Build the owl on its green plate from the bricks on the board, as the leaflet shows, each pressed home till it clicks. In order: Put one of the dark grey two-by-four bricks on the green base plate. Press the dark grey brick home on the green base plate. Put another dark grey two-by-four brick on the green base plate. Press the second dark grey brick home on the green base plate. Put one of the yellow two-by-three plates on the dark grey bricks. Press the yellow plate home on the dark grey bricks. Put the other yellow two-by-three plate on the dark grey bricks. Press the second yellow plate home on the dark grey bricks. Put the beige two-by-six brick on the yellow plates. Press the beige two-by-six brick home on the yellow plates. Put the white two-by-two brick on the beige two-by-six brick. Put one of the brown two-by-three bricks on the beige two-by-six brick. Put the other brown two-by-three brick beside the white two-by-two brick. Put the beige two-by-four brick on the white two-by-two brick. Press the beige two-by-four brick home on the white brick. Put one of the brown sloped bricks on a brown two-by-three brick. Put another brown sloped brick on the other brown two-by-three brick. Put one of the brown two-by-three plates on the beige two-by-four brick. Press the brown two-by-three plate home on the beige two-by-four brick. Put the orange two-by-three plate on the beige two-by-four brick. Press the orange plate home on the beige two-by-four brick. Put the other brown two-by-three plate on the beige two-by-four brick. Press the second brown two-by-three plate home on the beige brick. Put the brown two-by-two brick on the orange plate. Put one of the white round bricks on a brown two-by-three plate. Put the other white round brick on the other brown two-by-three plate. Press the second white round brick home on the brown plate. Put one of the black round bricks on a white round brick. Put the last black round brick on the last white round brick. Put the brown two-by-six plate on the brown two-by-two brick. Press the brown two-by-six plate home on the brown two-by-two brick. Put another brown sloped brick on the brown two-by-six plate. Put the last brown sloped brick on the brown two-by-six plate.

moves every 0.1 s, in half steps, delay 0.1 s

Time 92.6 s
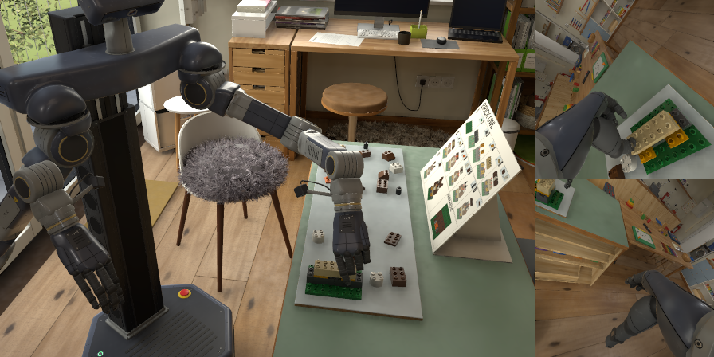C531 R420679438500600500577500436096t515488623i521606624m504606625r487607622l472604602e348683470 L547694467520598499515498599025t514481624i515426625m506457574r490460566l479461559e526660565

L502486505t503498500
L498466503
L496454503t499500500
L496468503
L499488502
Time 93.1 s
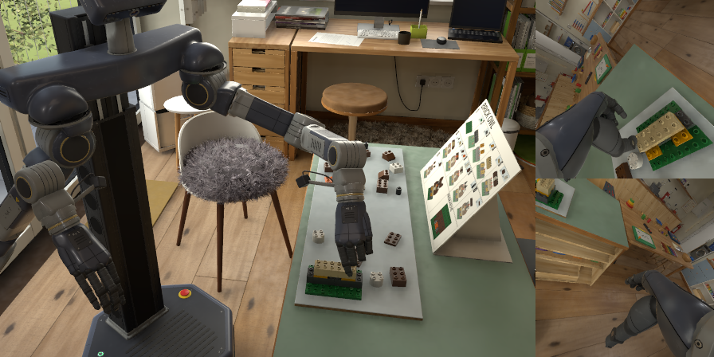C531 R420679438500600500577500436096t515488623i521606624m504606625r487607622l472604602e348683470 L548688467519598497515500599023t516480624i515426625m506457574r490460566l479461559e527657566

hold
hold
hold
hold
L500482504500498500500t500502500i500499500
L504468514500496500500
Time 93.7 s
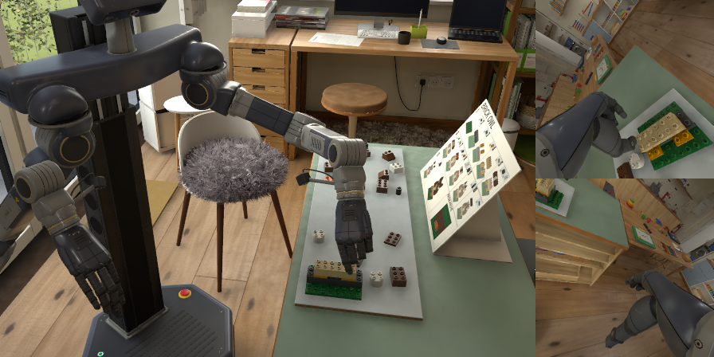C531 R420679438500600500577500436096t515488623i521606624m504606625r487607622l472604602e348683470 L548687467519598497515500599024t515480624i515426625m506457574r490460566l479461559e527656566

L515472538500490500500i500499500
L526484568499480502500e508502555
L537494594500470504500e505510576
L546498611500464504500e499518584
L547498616500458504500e492520585
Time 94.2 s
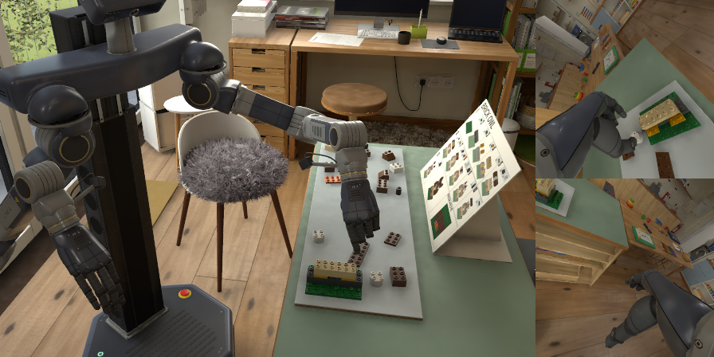C531 R420679437500600500577500436096t515488623i521606624m504606625r487607622l472604602e348683470 L554681481518598500500500600026t515482624i515425625m506457574r490460566l479461559e529656578

L547498616500452504500e485518581
L547500616500450504500e481516574
L547500616500448504500e478516568
L547500616500446504500e476514562
L547502616497444505500e475510557
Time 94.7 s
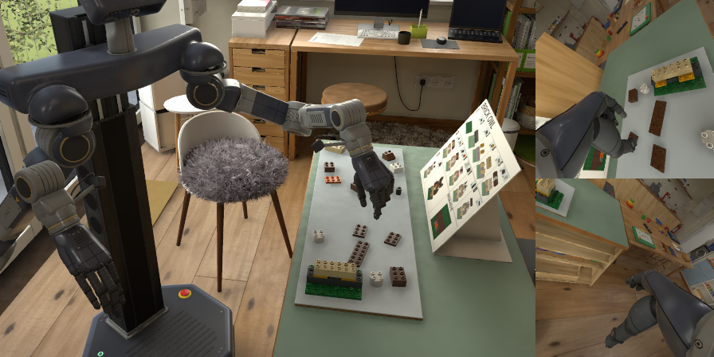C531 R420679438500600500577500436096t515488623i521606624m504606625r487607622l472604602e348683470 L567681513512599506456500590026t515482624i515425625m506457574r490460566l479461559e524662600

L547504616497444505500
L547506616498444503500
L547512616496442503500
L547514616496442503500e473510535
L547518616496444503500e475506532
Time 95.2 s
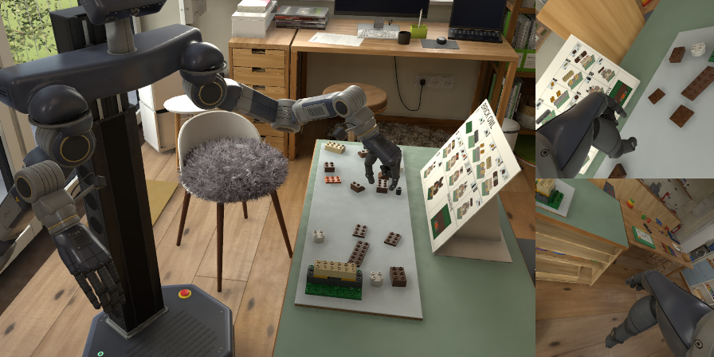C531 R420679438500600500577500436096t515488623i521606624m504606625r487607622l472604602e348683470 L580683546504600506415500553026t515482624i515425625m506457574r490460566l479461559e516666614

L546518615497446501500e476508526
L546518615497448501500e479508521
L546520615496450500500e486504517
L547520613497454498500e489500515
L545518612498456499500e493496512
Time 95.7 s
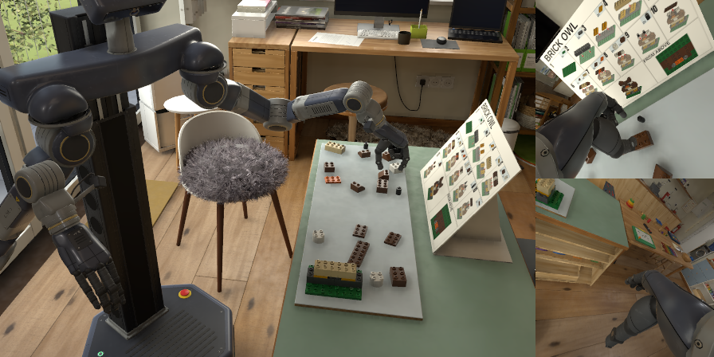C531 R420679438500600500577500436096t515488623i521606624m504606625r487607622l472604602e348683470 L593689578500600503400500504026t515482624i515425625m506457574r490460566l479461559e509668622

L542518609498462499500e497494510
L536522596498470499500e499494506
L525522567499480497500
L513520535499488497500
L504512514
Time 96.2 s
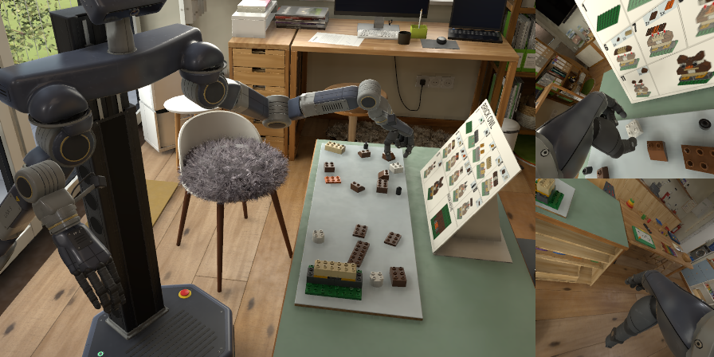C531 R420679438500600500577500436096t515488623i521606624m504606625r487607622l472604602e348683470 L604695604500600500404500472026t515482624i515425625m506457574r490460566l479461559e508667624

L501502503
hold
hold
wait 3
L497498498
hold
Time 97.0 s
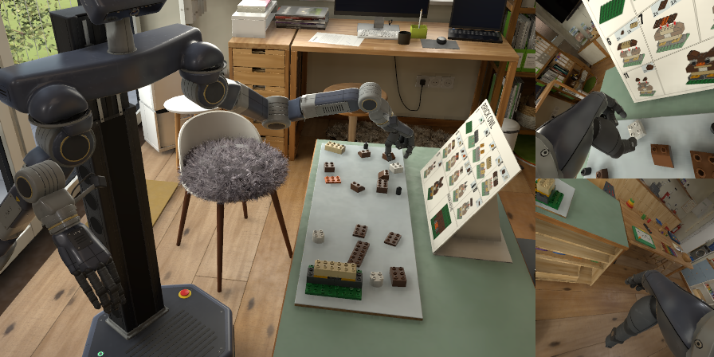C531 R420679438500600500577500436096t515488623i521606624m504606625r487607622l472604602e348683470 L605697606500600500405500470026t515482624i515425625m506457574r490460566l479461559e508668624

hold
hold
L497518501500502500500
L497536501
L497538501500502500500
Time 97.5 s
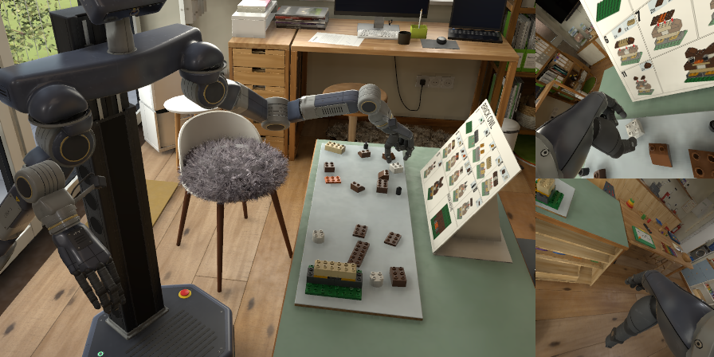C531 R420679438500600500577500436096t515488623i521606624m504606625r487607622l472604602e348683470 L605700606500600500404500471026t515482624i515425625m506457574r490460566l479461559e508669623

L498526499
L497514501
hold
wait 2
Lt500495500i500505500
hold
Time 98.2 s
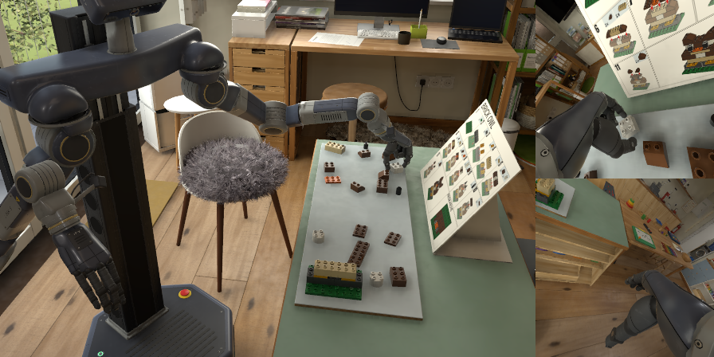C531 R420679438500600500577500436096t515488623i521606624m504606625r487607622l472604602e348683470 L605705606500600500404500472026t515482624i515425625m506457574r490460566l479461559e506671622

Li500505500
Lt500497500i500505500
Lt500497500i500505500
Lt500497500i500505500
Lt500498500i500503499
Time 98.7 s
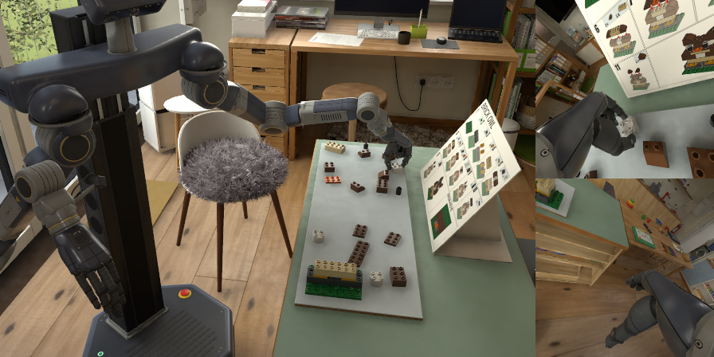C531 R420679438500600500577500436096t515488623i521606624m504606625r487607622l472604602e348683470 L605705606500600500404500471017t515476624i515432626m506457574r490460566l479461559e506671622

Lt500492498i501509497m500500497r500500498l500500499
Lt501485496i502515495r500500497l501500497
Lt501483496i502515496m500500497r500500497
L498488499t501483496i502515496m500500497r500500497l501499497
L497468498500502500500m500500497r500500497
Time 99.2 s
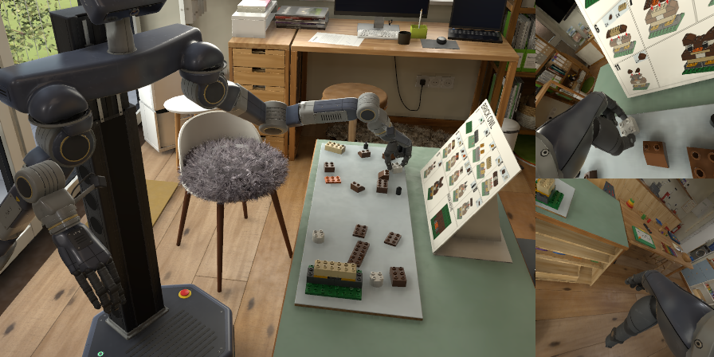C531 R420679438500600500577500436096t515488623i521606624m504606625r487607622l472604602e348683470 L605705606500600500404500471015t515475624i515434625m507456571r490460563l479461557e506671622

L489456482500508500500m500500497r500500497l500500498e506484510
L477452455500518500500m500500497r500500497l500500498e501488510
L463458427500528500500e498500503
L453466407500534500500m500500497r500499497l500499498e497506496
L448476397499540502500e499508493
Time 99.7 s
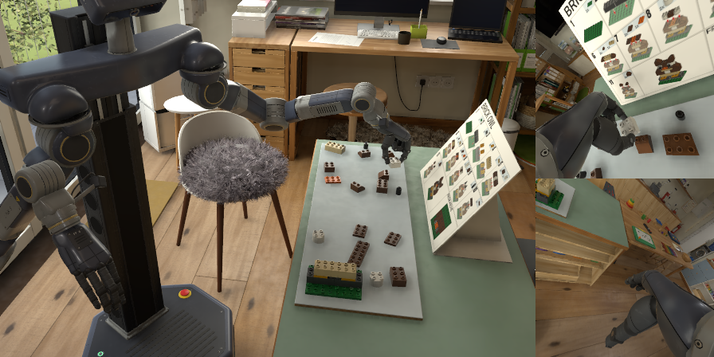C531 R420679438500600500577500436096t515488623i521606624m504606625r487607622l472604602e348683470 L599694594501600500401501487015t515475624i515434625m507456567r490460559l479460553e506669624

L446480392499546502500m500500497l500499498e503506490
L446482392500548500500e507504488
L446482392500550500500m500499498r500499499l500499499e511500485
L446482392499554502500e517496482
L446482392499556502500e522494480
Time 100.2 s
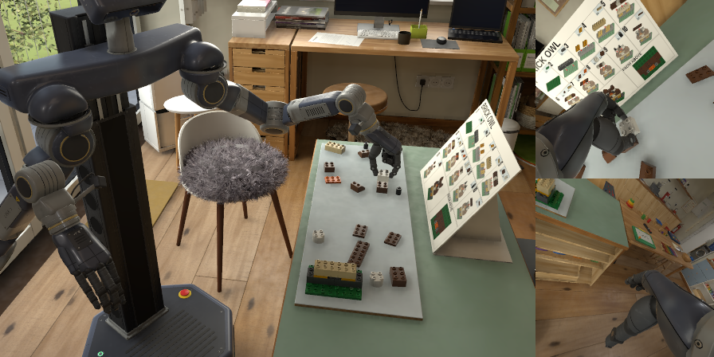C531 R420679438500600500577500436096t515488623i521606624m504606625r487607622l472604602e348683470 L584689564500600501405500532015t515475624i515434625m507456563r490459557l478459551e507671621

L446484392499556502500r499498499e525492475
L446486392499556502500e527492469
L446490392498556499500e529490464
L446494392498556499500e531488458
L447498395499554502500e533488450
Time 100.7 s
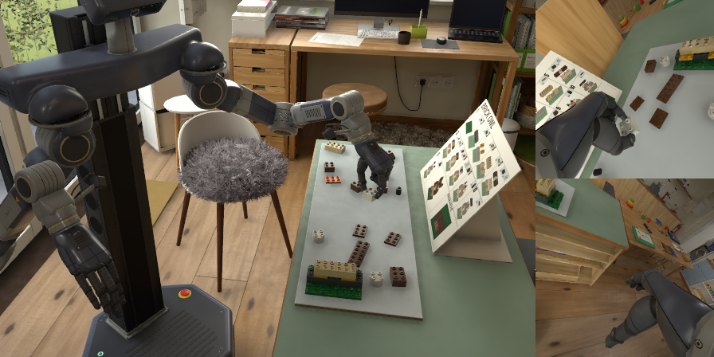C531 R420679438500600500577500436096t515488623i521606624m504606625r487607622l472604602e348683470 L569686533501600501436500577015t515475624i515434625m507455563r490457556l478458551e515668613

L447500395499554502500e532488442
L446502392500552500500e532486435
L446502392498550499500e528484429
L445502394497548501500e525484422
L447500395499544502500e522480416
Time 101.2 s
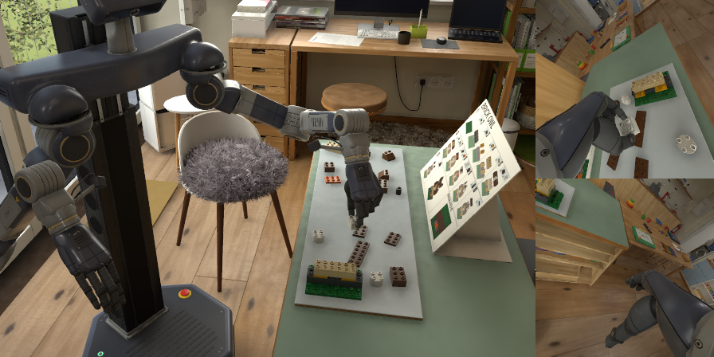C531 R420679438500600500577500436096t515488623i521606624m504606625r487607622l472604602e348683470 L555686503500600501482499598015t515475624i515434625m507455563r490457556l478458551e524664596

L448502397500538500500e515480412
L450504401498534499500e507482414
L459508422498526499500
L475512451498516499500
L488512477
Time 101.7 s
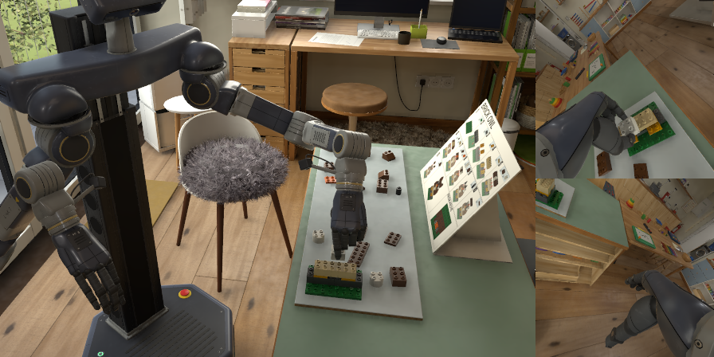C531 R420679437500600500577500436096t515488623i521606624m504606625r487607622l472604602e348683470 L542688477500600501514499599015t515475624i515434625m507455563r490457556l478458551e527659574

L494506494497502501500
hold
L501500503500500500500
hold
L499498502
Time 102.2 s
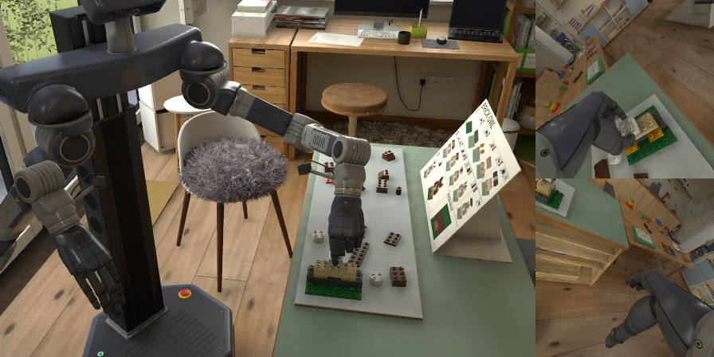C531 R420679438500600500577500436096t515488623i521606624m504606625r487607622l472604602e348683470 L541689475500600500516500599015t515475624i515434625m507455563r490457556l478458551e527659571

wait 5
L500500504
hold
hold
hold
L499500502
L500504500
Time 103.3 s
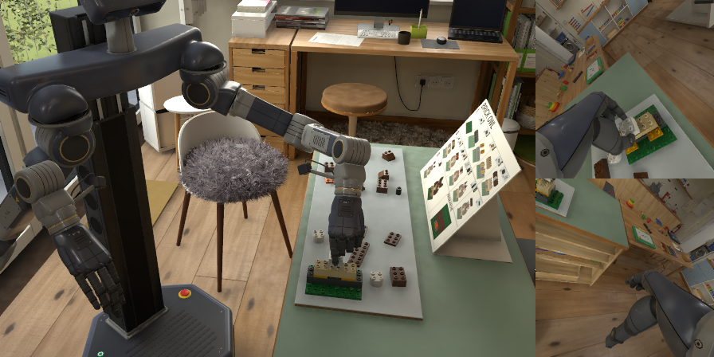C531 R420679438500600500577500436096t515488623i521606624m504606625r487607622l472604602e348683470 L541689475500600500516500599015t515475624i515434625m507455563r490457556l478458551e527660571

L500506500500498500500
L499506502
L499506502
L499504502
L499502502
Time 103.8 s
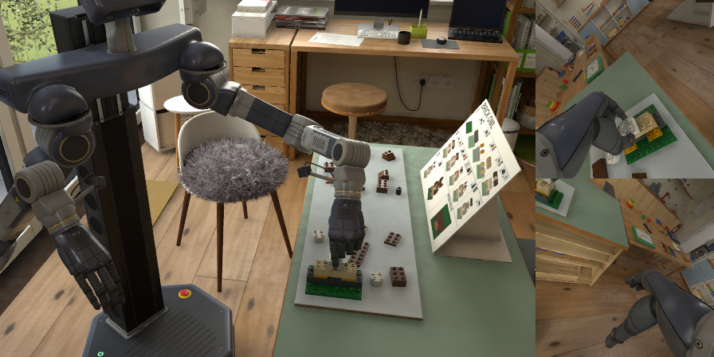C531 R420679438500600500577500436096t515488623i521606624m504606625r487607622l472604602e348683470 L541691475500600500515500599015t515475624i515434625m507455563r490457556l478458551e526660571

L499502502
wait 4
L499500502
hold
L498500499
L498502499
L500504500
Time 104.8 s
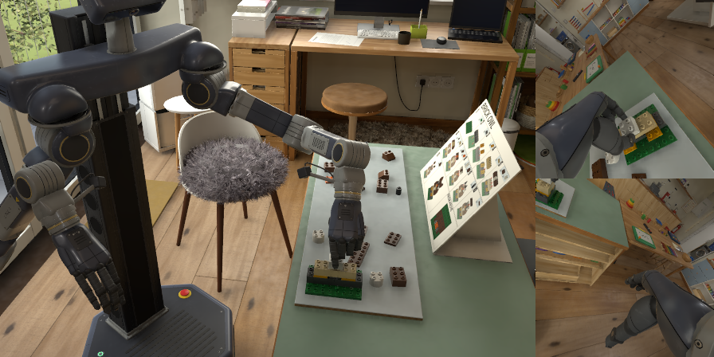C531 R420679438500600500577500436096t515488623i521606624m504606625r487607622l472604602e348683470 L541692475500600500515500599015t515475624i515434625m507455563r490457556l478458551e526661571

L499504502
hold
hold
L499508502t502479494i503519494
L499514502t502478493i503520493
L499518502
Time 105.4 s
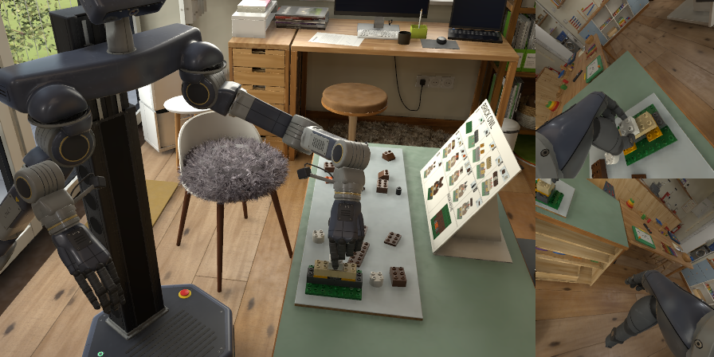C531 R420679438500600500577500436096t515488623i521606624m504606625r487607622l472604602e348683470 L541692475500600500515500599015t515475624i515434625m507455563r490457556l478458551e526661571

L499522502
L499522502
L501522503
hold
Lt502479494i503520493
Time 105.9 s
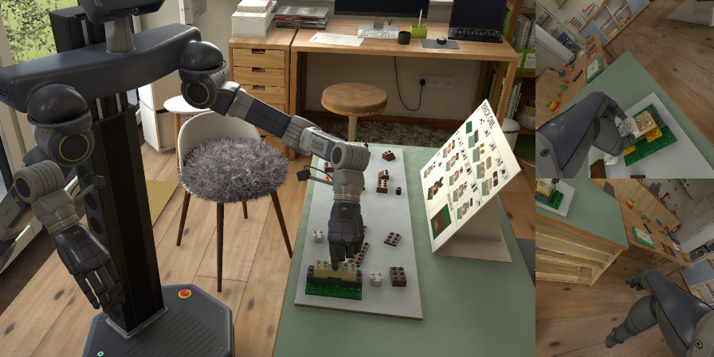C531 R420679438500600500577500436096t515488623i521606624m504606625r487607622l472604602e348683470 L541693474501600499515501599015t515475623i515435624m507455563r490457556l478458551e526662571

L499514502
L501508503
L500506504
L498504503
hold
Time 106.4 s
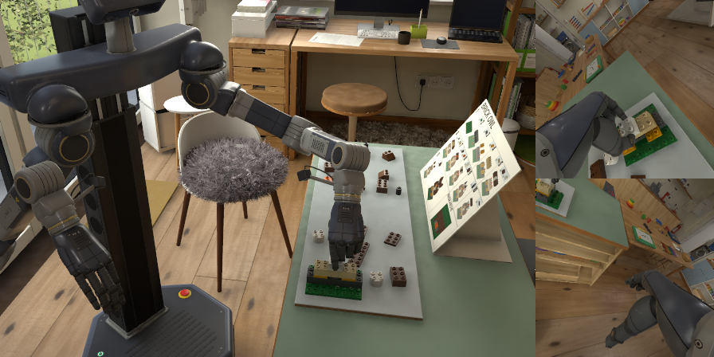C531 R420679437500600500577500436096t515488623i521606624m504606625r487607622l472604602e348683470 L541693474500600500515500599015t515475624i515435624m507455563r490457556l478458551e526661571

hold
Lt501489498i502510498
L501502503t501500500i500501500
Lt500502500i500499500
L499498502t500503500i500498500
L500484504500498500500t500503500i500497500
L504468505500490500500t500504500i500494500m500501503r500501502l500501501e510482503
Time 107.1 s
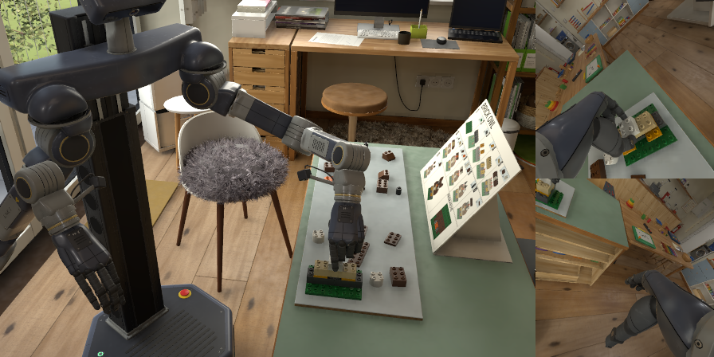C531 R420679437500600500577500436096t515488623i521606624m504606625r487607622l472604602e348683470 L541692474500600500515500599020t515478624i515432625m507455563r490457556l478458551e526661571

L523462504499472502500t500503500i500494500m500501507r501503503l501503503e512476507
L541464505499456506500m500501508r500501505l500501504
L552474506499448506500m500500506r500501503l500501503
L553486507499442506500t500500501i500499501m499500505r500499505l500499504
L552492509499442506500r500501505l501501504
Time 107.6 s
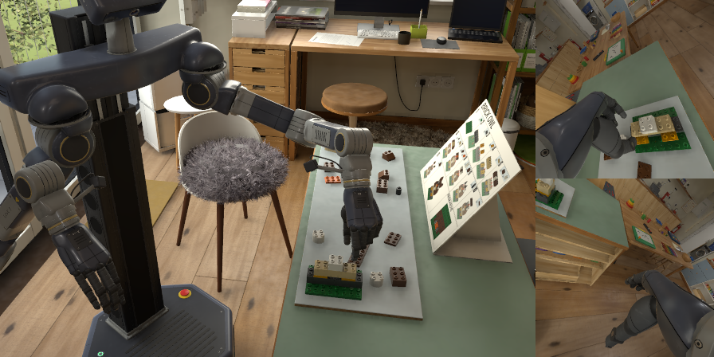C531 R420679438500600500577500436096t515488623i521606624m504606625r487607622l472604602e348683470 L551684475496600499479500598026t515482624i515426625m507457571r490459561l478460555e528657572

L551494508497442505500l501501504
L549498507495442504500r500500502e503492499
L547500506495442504500r500500501e503490495
L546502508495440504500
L546504508495440504500
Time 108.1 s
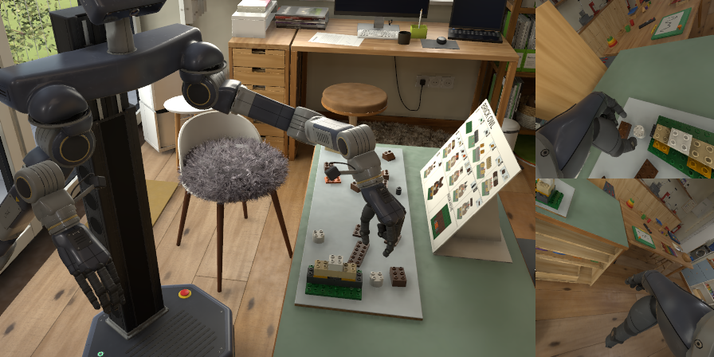C531 R420679438500600500577500436096t515488623i521606624m504606625r487607622l472604602e348683470 L565684477492599493430500571026t515482625i515425626m506457574r490460566l479461559e529655572

L546510508494442503500
L544518507495442502500
L538534505495442502500e494502474
L529548505493444501500
L518548505496458500500
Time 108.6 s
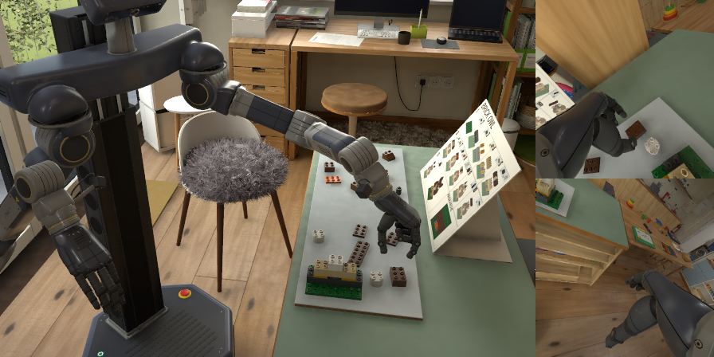C531 R420679438500600500577500436096t515488623i521606624m504606625r487607622l472604602e348683470 L577690478496599484403500523026t515481625i515425626m506457574r490460566l479461559e528655567

L505540503498474499500
L499522502498488499500
hold
L499500502
hold
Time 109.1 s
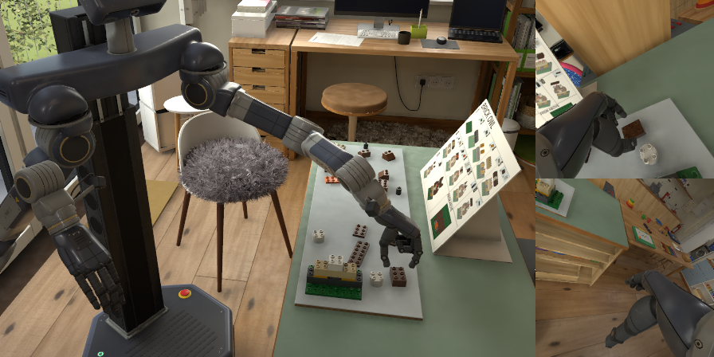C531 R420679438500600500577500436096t515488623i521606624m504606625r487607622l472604602e348683470 L579697478499598481400500506026t515481625i515425626m506457574r490460566l479461559e526658563

hold
hold
L499514511
L500530516
L502534513
L500528504
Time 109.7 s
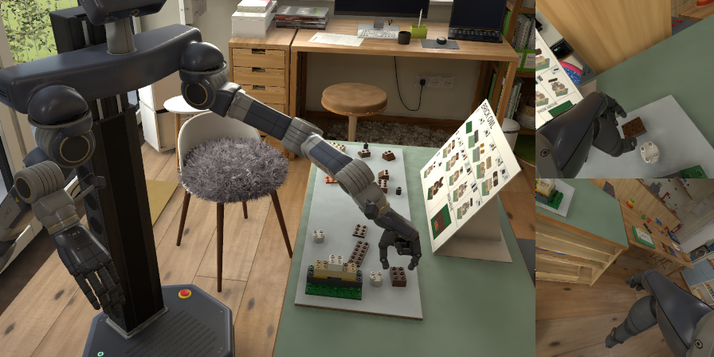C531 R420679438500600500577500436096t515488623i521606624m504606625r487607622l472604602e348683470 L579701480499598481400500506026t515481625i515425626m506457574r490460566l479461559e525660565

L498516503
hold
L499498502
hold
Lt500495500i500506500
Lt500494500i500507500
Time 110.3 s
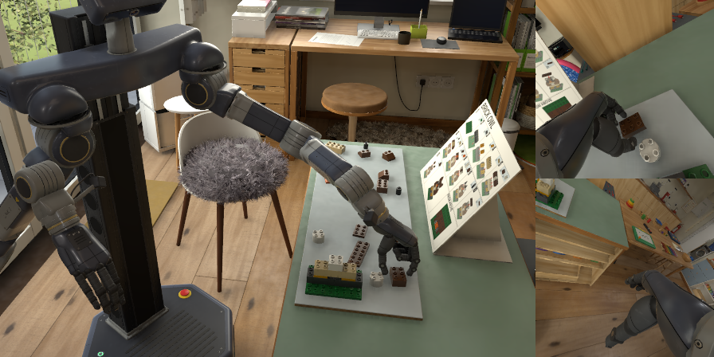C531 R420679438500600500577500436096t515488623i521606624m504606625r487607622l472604602e348683470 L579705480499598481400500506026t515481625i515425626m506457574r490460566l479461559e524662565

Lt500494500i500507500
Lt500495500i500507500
Lt500495500i500507500
Lt500496499i500506498
Lt501489497i502512496m500500498r500500498l500499498
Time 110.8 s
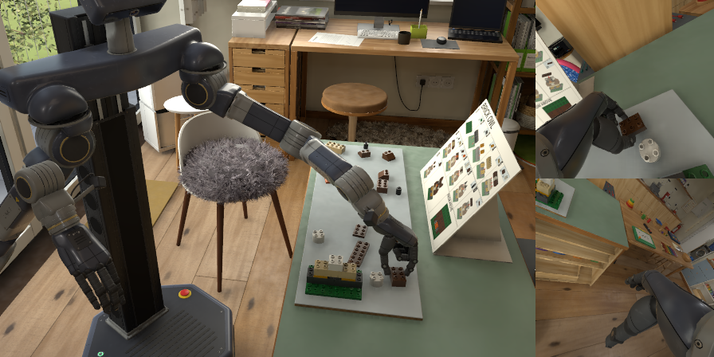C531 R420679438500600500577500436096t515488623i521606624m504606625r487607622l472604602e348683470 L579705480499598481400500506016t515475625i515432627m506457574r490460566l479461559e524662565

Lt502482495i503517494m500500497r500500497l501500497
L499496502t501481495r500500497l501499497
L499478502500502500500t501481495i502517495m500500497r500500497l501499497
L499458502500508500500m500500497r500500497e510480506
L495438502500528500500t502481495m500500497r500500497l500500498e516474520
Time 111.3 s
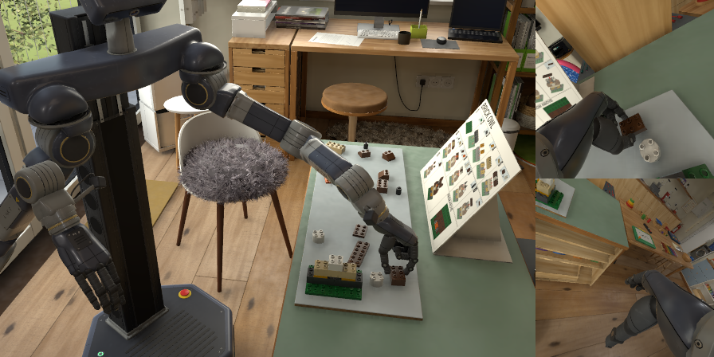C531 R420679438500600500577500436096t515488623i521606624m504606625r487607622l472604602e348683470 L579703480499598481400500507015t515475625i516434625m506457570r490460562l479460556e525662565

L487424502500548500500m500500497r500500497l500500498e517474530
L475426500499556502500e513480530
L464440498499558502500m500500497r500499497l500499498e510484524
L454458497500560500500e506492522
L445472496500560500500m500499497l500499498e502500517
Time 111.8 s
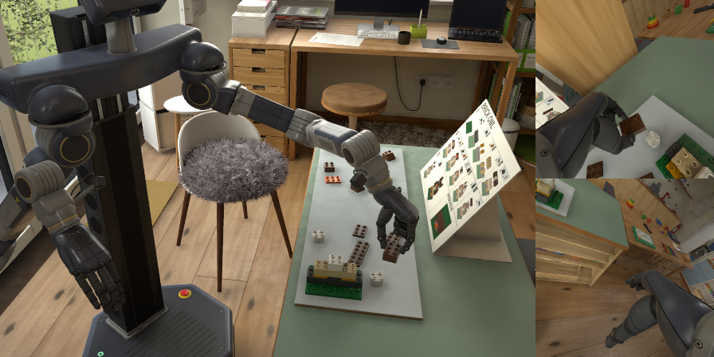C531 R420679438500600500577500436096t515488623i521606624m504606625r487607622l472604602e348683470 L574685480491598483412500547015t515475624i515434625m506457566r490459558l479460553e528656573

L440484496499558502500r499499499l500499499e500504512
L438492495499558502500
L438496495500560500500
L438498495500560500500
L434502495500560500500
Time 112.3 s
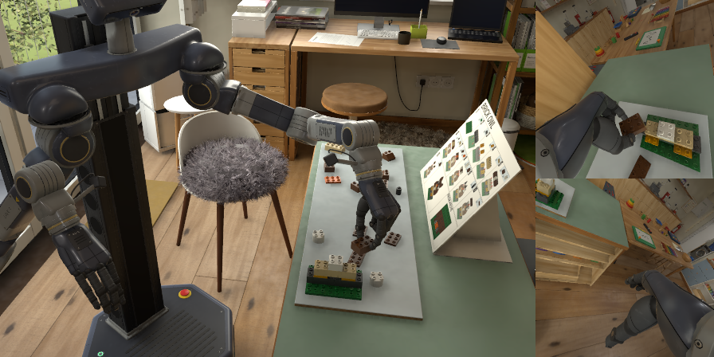C531 R420679438500600500577500436096t515488623i521606624m504606625r487607622l472604602e348683470 L557681478484598491451500587015t515475624i515434625m506456563r490458556l478458551e528657576

L431504496502560501500
L428506494502558501500
L428510494499554502500e496502479
L442514497499538502500
L464516498500522500500
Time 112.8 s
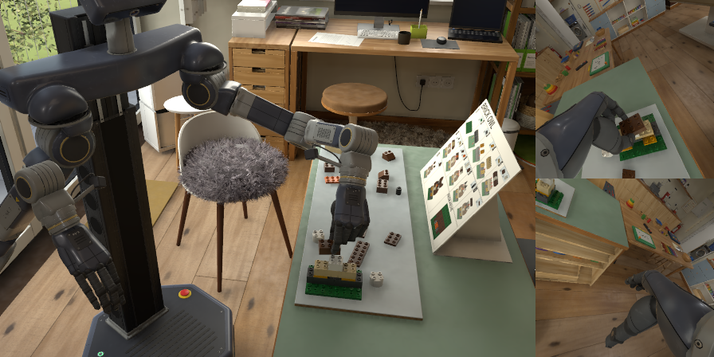C531 R420679438500600500577500436096t515488623i521606624m504606625r487607622l472604602e348683470 L538683477481598501505500600015t515475624i515434625m506456563r490458556l478458551e527658571

L484512500500510500500
L496504503
hold
L499498502500500500500
hold
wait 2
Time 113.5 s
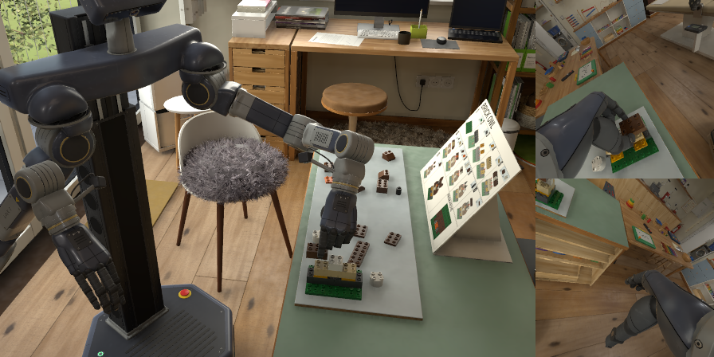C531 R420679438500600500577500436096t515488623i521606624m504606625r487607622l472604602e348683470 L533685476481598503516500599015t515475624i515434625m506456563r490458556l478458551e527659569

L500508500
L501518498500498500500
L503522499
L502518501
L501512503
